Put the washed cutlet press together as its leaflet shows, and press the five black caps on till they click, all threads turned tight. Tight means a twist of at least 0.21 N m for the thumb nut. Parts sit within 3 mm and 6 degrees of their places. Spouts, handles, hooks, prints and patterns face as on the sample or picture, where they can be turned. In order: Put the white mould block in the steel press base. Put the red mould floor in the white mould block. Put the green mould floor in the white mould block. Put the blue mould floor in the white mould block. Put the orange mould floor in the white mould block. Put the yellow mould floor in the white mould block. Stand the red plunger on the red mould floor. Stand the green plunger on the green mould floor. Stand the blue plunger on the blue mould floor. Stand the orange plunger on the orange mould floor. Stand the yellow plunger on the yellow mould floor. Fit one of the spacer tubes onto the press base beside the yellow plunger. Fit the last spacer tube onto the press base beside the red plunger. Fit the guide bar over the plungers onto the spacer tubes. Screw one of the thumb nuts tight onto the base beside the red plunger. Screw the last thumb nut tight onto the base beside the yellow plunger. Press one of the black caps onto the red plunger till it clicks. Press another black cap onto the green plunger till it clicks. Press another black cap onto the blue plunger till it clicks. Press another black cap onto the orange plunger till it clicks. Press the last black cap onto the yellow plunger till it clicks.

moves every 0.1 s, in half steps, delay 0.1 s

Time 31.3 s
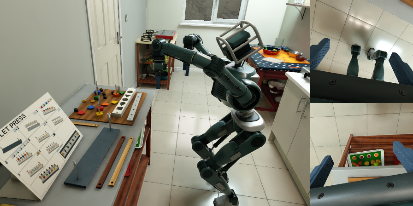C528 R558628609500600500502500400110e581587679 L509619532500600500498500600110e574581498

hold
L511500493500498500500
L524500478500492500500
L544500460500486500500
L563500443500482500500
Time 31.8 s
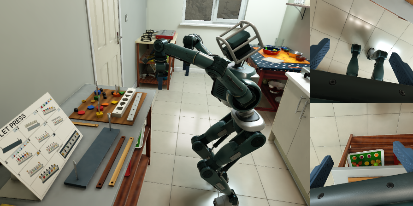C528 R558628609500600500502500400110e581587679 L515619527500600500492500600110e579579491

L574500434500478500500
L579500431500476500500e573496422
L581500429500474498500e577502427
L583498429500476498500e569522424
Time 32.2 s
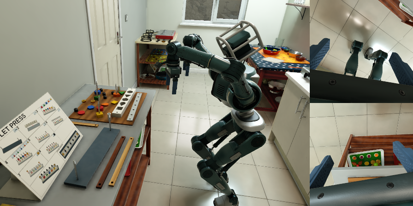C528 R558628609500600500502500400110e581587679 L531619512500600500475500597110e594579473

L581500429500476498500e565538424
L581500429500476498500e561552425
L579498429500476498500e558556433
L575500430500476498500e555556443
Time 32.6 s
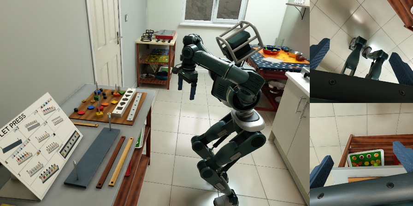C528 R558628609500600500502500400110e581587679 L549619497500600500458500591110e608589457

L563500443500480498500e542554456
L546500460500486498500e527544470
L526500476498492498500
L511498491
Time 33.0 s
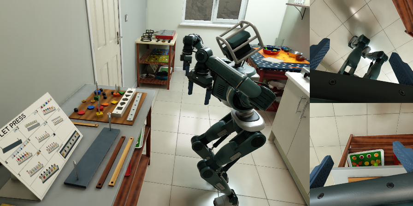C528 R558628609500600500502500400110e581587679 L559619488500600500448500585110e615598450

L502498498
hold
hold
B503501503
B509503509
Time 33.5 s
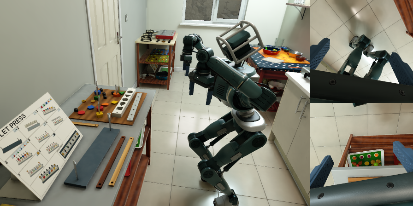C528 R558628609499600500502500400110e580587679 L560619487500600500448500585110e615598450

B518505518
B527508527
B536511536
B544514544
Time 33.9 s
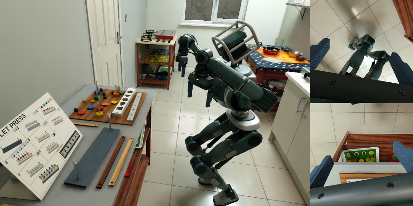C528 R545628599499600500510500400110e562587670 L556619478500600500441501581110e614598445

B550516551
B555518556
B559519560
B563521563
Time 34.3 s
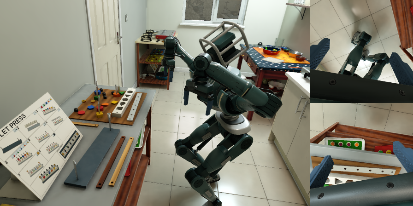C528 R520628573499600500526500404110e524587646 L551619456500600500429500570110e613598433

B565522566
B565522567
B564522566
B562521563
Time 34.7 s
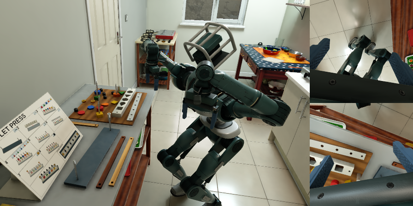C528 R495628538500600500545500411110e485587610 L549619429500600500416500554110e615598419

B559520560
B555518556
B550516551
B543513544
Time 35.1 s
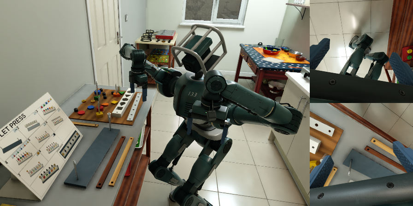C528 R480628503500600500560500420110e457587573 L552619405501600500408500539110e619598407

B536511536
B528508528
B519506520
B510503511
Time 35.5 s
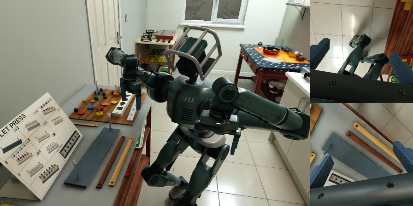C528 R475628484500600500567500426110e446587552 L555619393501600500405500530110e621598401

hold
hold
hold
hold
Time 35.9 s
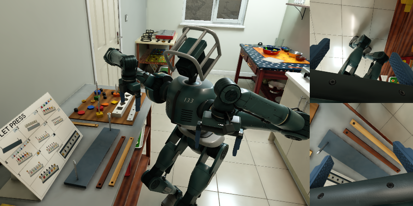C528 R475628484499600500567500426110e445587551 L556619393501600500405500530110e622598401

hold
R500496500 L500496500
R500488500e500488500 L500488500e500488500
R500474500e500474500 L500474500e500474500
R500462500e500462500 L500462500e500462500
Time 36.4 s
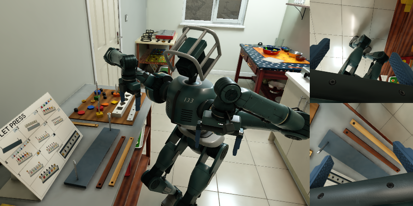C528 R474626484500600500567500426110e445584551 L555617393501600500405500530110e622595401

R500452500e501456499 L500452500e499456501
R500450500e501456499 L500450500e497454500
R500452500e501458499 L500452500e499456501
R500460500e500460500 L500460500e500460500
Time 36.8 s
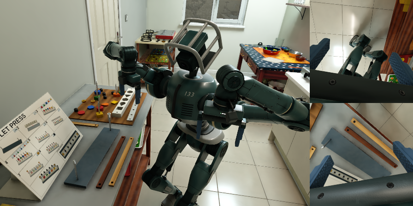C528 R474615484500600500567500426110e446575551 L555606393501600500405500530110e621585401

R500464500e500460500 L500464500e501462499
R500462500e500460500 L500462500e501460499
R500460500e500460500 L500460500e500460500
R500462500e500460500 L500460500e500460500
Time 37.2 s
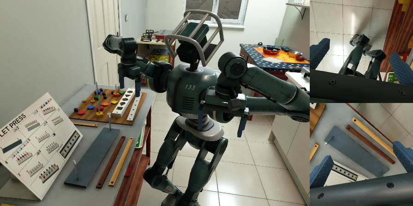C528 R474607484499600500567500426110e446566551 L556598393501600500405500530110e621577401

R500460500e500460500 L500460500e500460500
R500460500e500460500 L500460500e500460500
R500460500e500460500 L500462500e500460500
R500462500e500460500 L500462500e500460500
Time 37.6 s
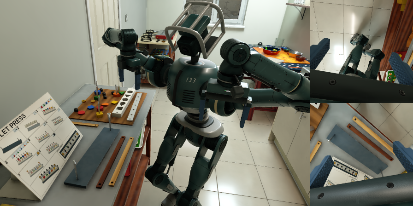C528 R474598484500600500567500426110e446557551 L556589393501600500405501530110e621568401

R500468500e499462501 L500468500e501464499
R500480500e497470500 L500478500e504472499
R500492500
hold
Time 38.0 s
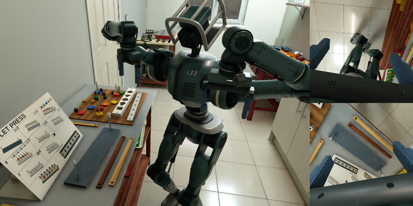C528 R475592484499600500567500426110e445551551 L555583393501600500405501530110e622562401

hold
hold
hold
E497500
E479500
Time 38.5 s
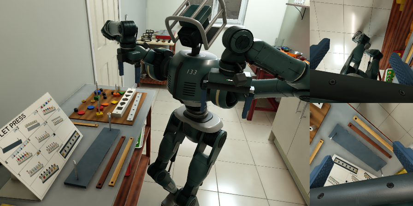C528 R475592484499600500567500426110e445551551 L556583393501600500405500530110e622562401

E449501
E416502
E392502
E384502
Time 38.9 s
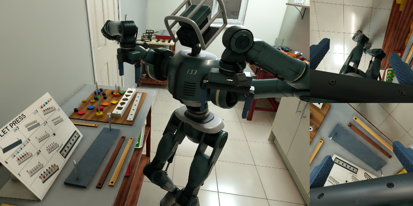C528 R475592484499600500567500426110e445551551 L556583393501600500405500530110e622562401

E396502
E425502
hold
hold
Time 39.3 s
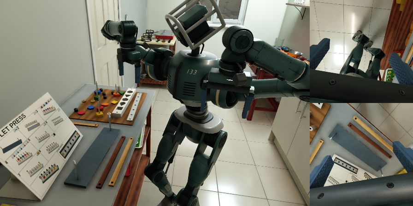C528 R475592484499600500567500426110e445551551 L556583393501600500405500530110e622562401

hold
hold
hold
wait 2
R492508517500508500500
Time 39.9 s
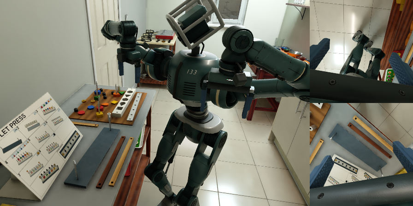C528 R475592484499600500567500426110e445551551 L556583393501600500405500530110e622562401

R482518536500518500500
R471526555500528502500
R466530566500534502500
R465532570500538502500e498538582
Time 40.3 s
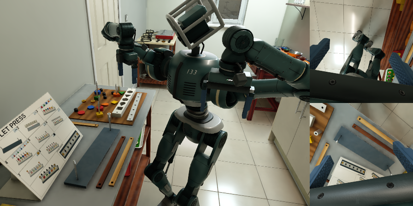C528 R470597493499600500555500416110e443557563 L555583393501600500405500530110e622562401

R465534572500538502500e504542583
R467532575500536502500e506550581
R469532575500536502500e511556580
R469532575500538502500
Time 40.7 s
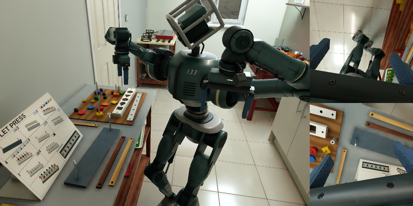C528 R463604509498600499529500404110e445568581 L556583393500600500405500530110e622562401

R471530575500538502500
R473528577502536502500
R475526574502534502500
R484518550502524500500
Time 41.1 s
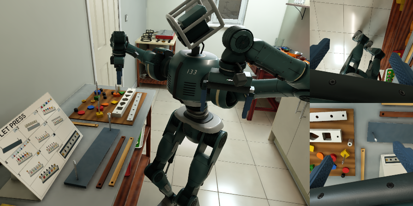C528 R457611525496600500501500400110e450583596 L555583393501600500405500530110e622562401

R493510525500512500500
R497504512500506502500
R497504512502506500500
R497504512502506500500
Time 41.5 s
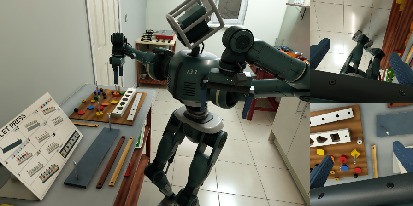C528 R455613531496600500491500400110e453588600 L556583393501600500405500530110e622562401

R497504512500506500500
R497504512500506500500
R496504514500506500500
R496504514500506500500
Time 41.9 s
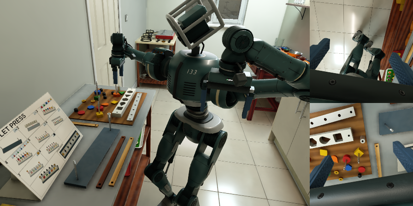C528 R454614534496600501487500401110e454591602 L556583393501600500405500530110e622562401

R497506512500504500500
R497506510500504500500
R497504512500506500500e509510509
R492510531500514502500e523522525
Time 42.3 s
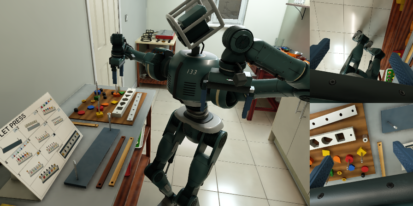C528 R453615537496600501483500402110e456593604 L555583393501600500405500530110e622562401

R485520559500528502500e564514554 Le500498502
R483526578500536502500e591508567
R478526596502544502500e614494574
R479524606504546502500e628480574
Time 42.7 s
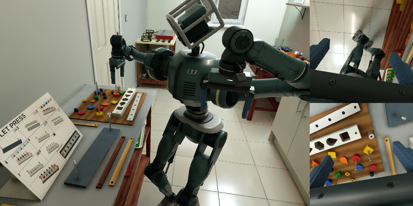C528 R451619548496600501465499406110e472596615 L555583393501600500405501530110e622562402

R487522593502540502500e619468551 Le500502500
R490522581502536502500e613458536
R490522583502538502500e610446523
R492520586502538502500e595454511
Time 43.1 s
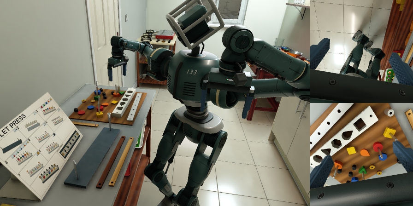C528 R448624568495600504438500422110e497587624 L555583393501600500405500530110e622562402

R496518586502536502500
R496516584502536502500
R498516584502538500500
R501514575502532500500
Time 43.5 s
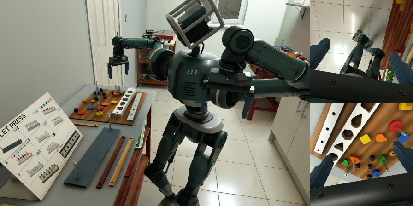C528 R447628587495600506419500442110e512584625 L556583393501600500405500530110e622562401

R503510557502524500500
R502506534502514500500
R500502514
hold
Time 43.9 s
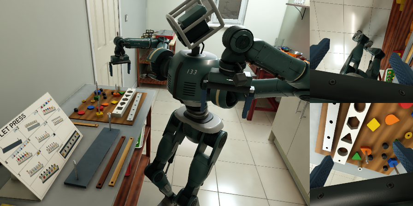C528 R448630598496600508410500456110e517584624 L556583393501600500405500530110e622562401

hold
R500500498498542504460e500502500
R500500500495582507460
R500500500495596507460
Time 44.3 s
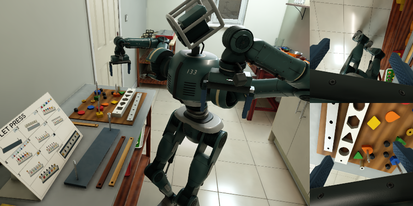C528 R448630598496600508403498475110e518583624 L555583393501600500405501530110e622562401

R500500500497598506500e498486498
R498500500497598508500
R500500500495598507466e502494498
R502500500495598507500
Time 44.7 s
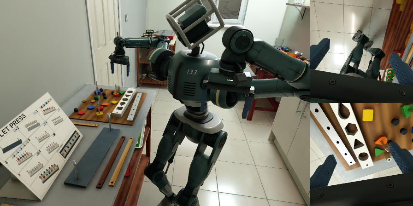C528 R447630598496600508412493546090e518581624 L555583393501600500405501530110e622562401

R500500500495598507500
R500500498495598507500e500484496
R500500500495598505500
R500500500497598506500e502486498
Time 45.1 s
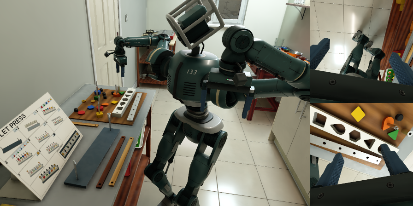C528 R448630598496600508466491594069e518577623 L555583393501600500405500530110e622562401

R500500500497598508500
R500500500495598507500
R500500500495598507500e498512502
R500500500497598508500e497522506
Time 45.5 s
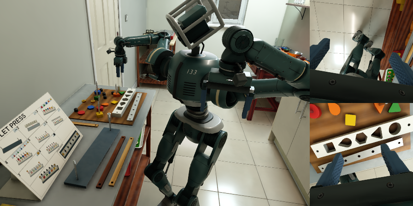C528 R448630598496600508539494592069e519576623 L556583393501600500405500530110e622562401

R500502498497594506500
R502514486496568502500
R501528472496538500500
R501542460496530500500e477506503
